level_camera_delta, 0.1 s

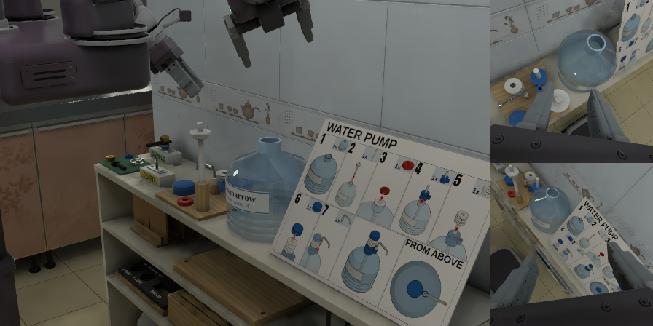R 47 131 1012, 22 73 64, 93 -36 8, 94. L -114 275 1392, 64 77 -4, -5 -1 -100, 46. Base. Camera 583, 0 31 95, 100 1 0

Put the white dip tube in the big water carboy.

R500500500 L483536511501496506500 B500500500
